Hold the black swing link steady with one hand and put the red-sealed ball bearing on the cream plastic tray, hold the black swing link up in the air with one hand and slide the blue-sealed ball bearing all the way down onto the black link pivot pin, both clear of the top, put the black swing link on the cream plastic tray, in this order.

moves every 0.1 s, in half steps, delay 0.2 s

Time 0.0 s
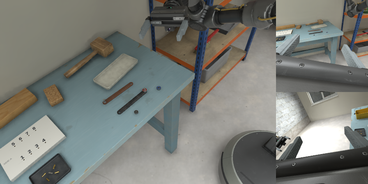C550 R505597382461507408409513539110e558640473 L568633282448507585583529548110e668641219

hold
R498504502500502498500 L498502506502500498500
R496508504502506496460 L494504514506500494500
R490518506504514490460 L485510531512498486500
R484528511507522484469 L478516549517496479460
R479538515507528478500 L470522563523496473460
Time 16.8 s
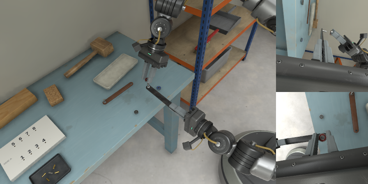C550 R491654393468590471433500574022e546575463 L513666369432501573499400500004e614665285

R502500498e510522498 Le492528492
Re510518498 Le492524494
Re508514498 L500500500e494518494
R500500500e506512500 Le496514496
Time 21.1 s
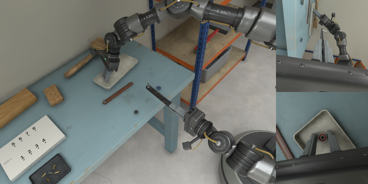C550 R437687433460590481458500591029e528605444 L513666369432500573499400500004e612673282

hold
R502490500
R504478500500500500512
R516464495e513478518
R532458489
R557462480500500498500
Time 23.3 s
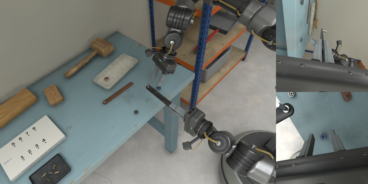C550 R501677411463591483457499590041e552603477 L513666369432500573499400500004e612673282

hold
hold
R500506500500498500494
R500514500
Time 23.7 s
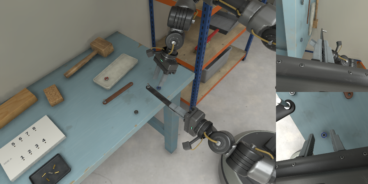C550 R502677411464592483457500590041e552603477 L513666369432501573499400500004e612673282

R500528502
R500538502
R500542500
R500538500
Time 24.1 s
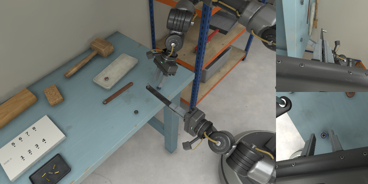C550 R502681411464592483456500590035e552605477 L513666369432501573499400500004e612673282

R500528500500500500500
R500518500
R500508500
hold
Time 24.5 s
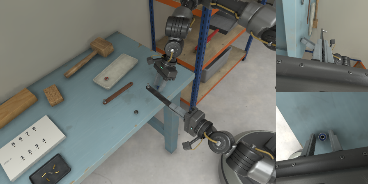C550 R502688411464592483456500590035e551608477 L513666369432501573499400500004e612673282

hold
R502500500500500500466
hold
hold
hold
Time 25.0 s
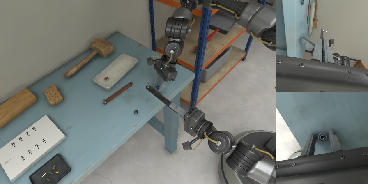C550 R502689411464592483456500590035e551608477 L513666369432500573499400500004e612673282

hold
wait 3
R500488500
R502472500
R510444504
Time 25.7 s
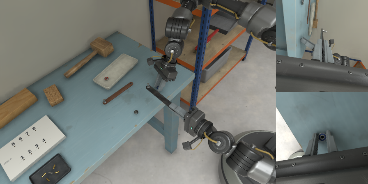C550 R502689411464592483456500590021e551608477 L513666369432500573499400500004e612673282

R520422507500498500500
R534406511500494500500e537452519
R541404515500492498500e547422514
R532410507502492498500e540418507
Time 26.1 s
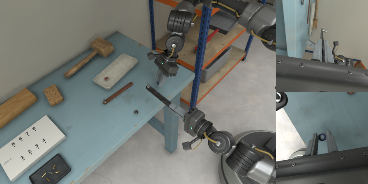C550 R504680412464592482456500590021e553607479 L513666369432500573499400500004e612673282

R516424489500492498500e524434493 L502498498
R487446464500490498500e497434468
R460462445500490498500
R444480432500490500500
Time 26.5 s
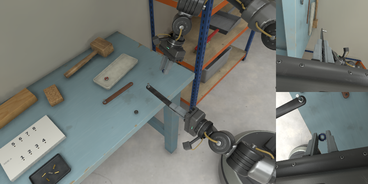C550 R510662412465592481451500587021e560594480 L513666369432500573500400500004e612673282

R440488430498492502500
R452494446498494502500
R469496467
R485498485498498500500
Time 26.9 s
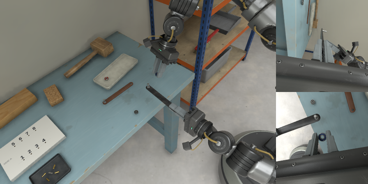C550 R500658401468592479446500584021e554581467 L513666369432500573499400500004e612673282

hold
hold
hold
R496500498500500500506
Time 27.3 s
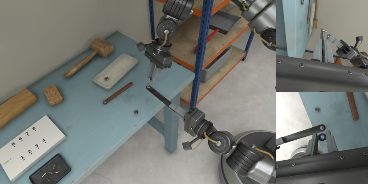C550 R496657396468592477444501583021e551579463 L513666369432500573499400500004e612673282

R492500494
R486502488
R479504485
R479506485
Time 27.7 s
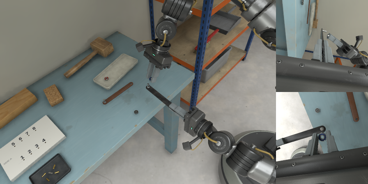C550 R495657396468592477444501583021e551578462 L513666369432501573499400500004e612673282

R484506489
R492504492500500502500
R498504498
R502504500
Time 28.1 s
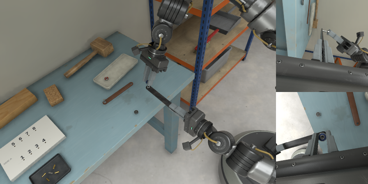C550 R491659393468592477444501583022e548578458 L513666369432501573499400500004e612673282

R502506500
R500506500
hold
R500504500
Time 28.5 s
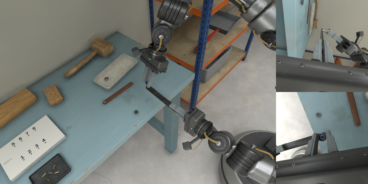C550 R491659393467592477444501583022e548578458 L513666369432500573499400500004e612673282

hold
hold
hold
R502502500
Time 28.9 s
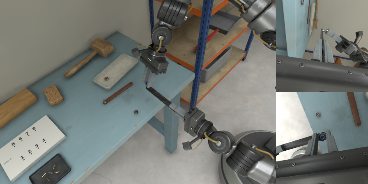C550 R491660393468592478444501583022e547578458 L513666369432501573499400500004e612673282

R502506500
R502510500
R500512498
R500512498
R500510498
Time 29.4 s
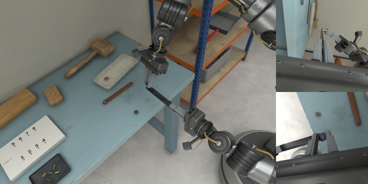C550 R491661393467592478444501583022e547579458 L513666369432501573499400500004e612673282

R502508500
R502506500
hold
hold
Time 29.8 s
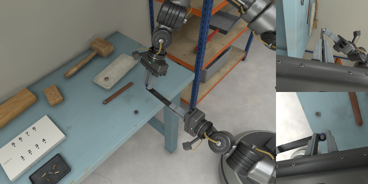C550 R491664393467592478444501583022e546580458 L513666369432501573499400500004e612673282

hold
R500500500500500500513
hold
hold
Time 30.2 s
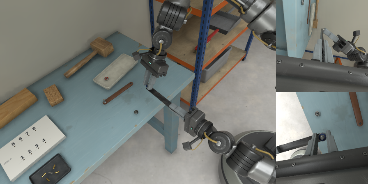C550 R491664393467592478444500583022e546580458 L513666369432501573499400500004e612673282

hold
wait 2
R502494500
R502490500498500502500
R502488500498500504500
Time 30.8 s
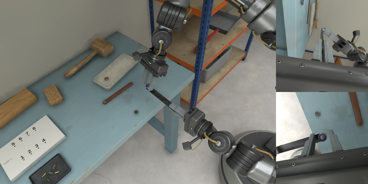C550 R491664393467592478444501583035e546580458 L513666369432501573499400500004e611673282

R502488500498500504500
hold
R502496500500500502500
hold
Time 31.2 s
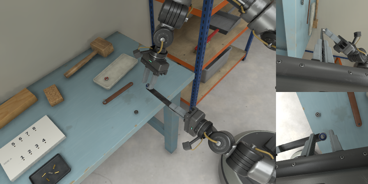C550 R491662393466591477444500583035e547580459 L513666369432501573499400500004e612673282

R500500500500500500466
hold
hold
hold
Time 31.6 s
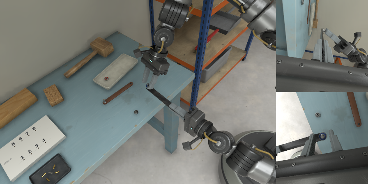C550 R491662393465591477444500583034e547580459 L513666369432501573499400500004e612673282

R502498500
hold
hold
hold
L500498500500500502516
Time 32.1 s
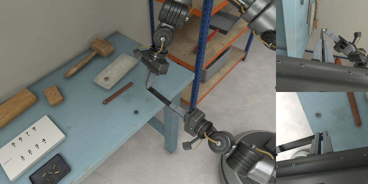C550 R491662393465591477444500583008e547580459 L513666369432500573499400500004e612673282

hold
hold
L502498500500500500500
hold
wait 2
